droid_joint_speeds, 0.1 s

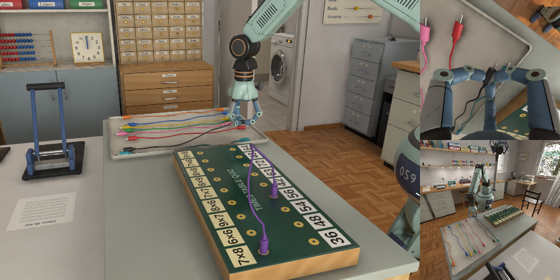R joints 47 48 85 6 43 -141, 378 -431 55, 0 -1 -100, 0 100 -1, 15, tips 0 -17 133, 13 8 132, -13 8 132. Torso joints 302. Base. Camera 765 611 436, -24 -90 -37, -97 26 0

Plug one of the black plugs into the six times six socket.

[-0.08, -0.06, -0.11, -0.03, 0.17, 0.16, 1.00, 0.000, 0.000, 0.000, 0.000, 0.000, 0.000, 0.000, 0.000, 0.000, 0.000, 0.000, 0.000, 0.00]
